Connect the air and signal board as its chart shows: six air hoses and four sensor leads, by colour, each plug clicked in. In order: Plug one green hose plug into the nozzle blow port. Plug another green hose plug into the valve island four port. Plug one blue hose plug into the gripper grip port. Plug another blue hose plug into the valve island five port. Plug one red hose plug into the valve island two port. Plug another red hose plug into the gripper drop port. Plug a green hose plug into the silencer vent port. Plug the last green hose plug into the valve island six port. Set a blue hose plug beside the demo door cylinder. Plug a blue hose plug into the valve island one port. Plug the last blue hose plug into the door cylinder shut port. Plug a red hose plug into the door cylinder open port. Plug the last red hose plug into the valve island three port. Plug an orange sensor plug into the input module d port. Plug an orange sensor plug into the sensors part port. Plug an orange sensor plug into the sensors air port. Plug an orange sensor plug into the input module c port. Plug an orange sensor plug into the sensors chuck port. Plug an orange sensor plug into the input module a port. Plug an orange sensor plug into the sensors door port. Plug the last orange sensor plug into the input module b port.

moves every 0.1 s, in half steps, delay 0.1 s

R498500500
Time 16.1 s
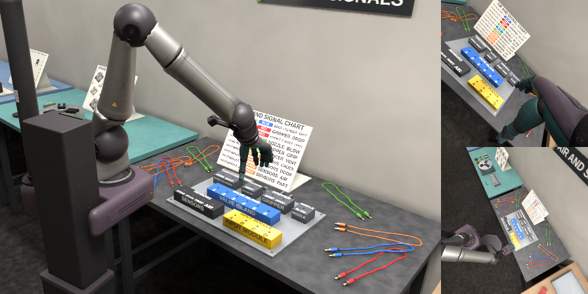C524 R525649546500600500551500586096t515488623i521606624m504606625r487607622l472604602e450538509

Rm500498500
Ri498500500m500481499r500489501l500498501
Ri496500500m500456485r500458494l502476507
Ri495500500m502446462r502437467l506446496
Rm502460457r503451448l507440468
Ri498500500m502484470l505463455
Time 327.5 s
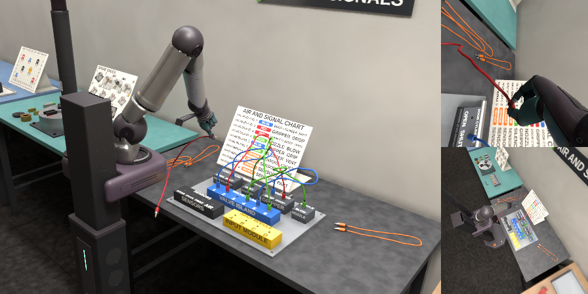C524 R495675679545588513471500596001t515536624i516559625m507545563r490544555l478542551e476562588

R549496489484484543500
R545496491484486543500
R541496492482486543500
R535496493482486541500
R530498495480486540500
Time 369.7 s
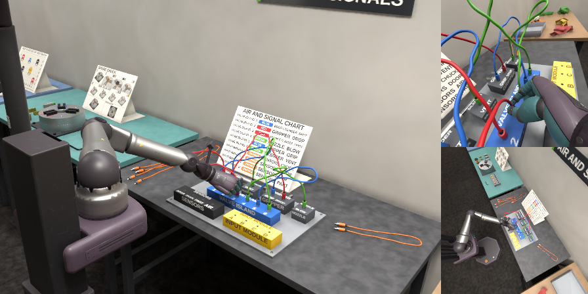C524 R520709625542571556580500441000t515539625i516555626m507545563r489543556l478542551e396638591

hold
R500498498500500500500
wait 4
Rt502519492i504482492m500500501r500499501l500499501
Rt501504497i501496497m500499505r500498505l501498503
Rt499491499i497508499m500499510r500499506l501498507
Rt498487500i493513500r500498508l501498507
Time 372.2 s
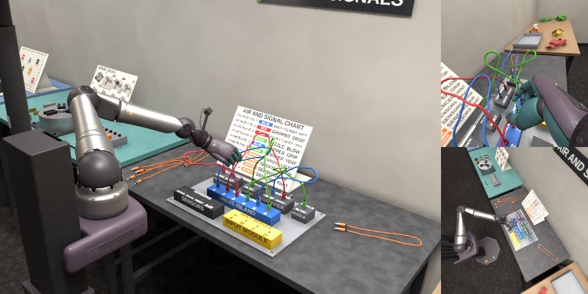C524 R516671620540573556581501441013t515527624i515567625m506543574r490540566l478539559e390607585

R498464462499500545500e558400469
R497486456499502547500
R495494452501504548500
R494498450503506548500
R492498449503510548500
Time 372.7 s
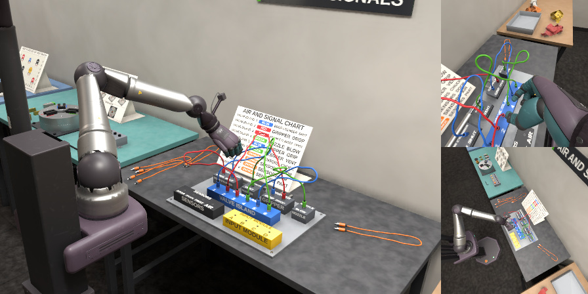C524 R514663613517582555576525440013t515527624i515567625m506543574r490540566l478539559e402586578

R492498451505512546500
R493498453504514542500
R494498458503514536500
R494500462501512530500
R495498470502510524500
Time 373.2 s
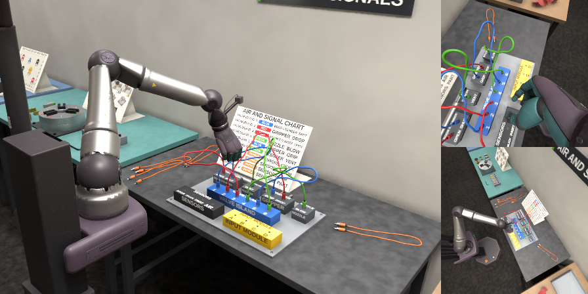C524 R512663603495582558559549435013t515527624i515567625m506543574r490540566l478539559e414577574

R496498476501508518500
hold
hold
hold
R501500496
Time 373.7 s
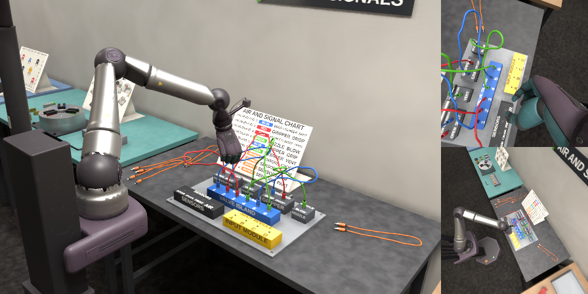C524 R511663599489580558549556433013t515527624i515567625m506543574r490540566l478539559e418576572

hold
hold
hold
hold
B503498500
B509495500
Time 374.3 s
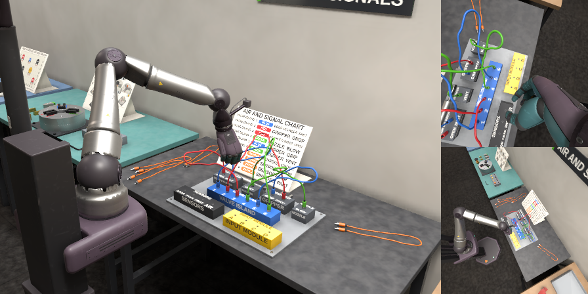C524 R511663599489580558549556433013t515527624i515567625m506543574r490540566l478539559e419576572

R502500498 B516490499
B523485499
B530480499
B536477499
B541473498
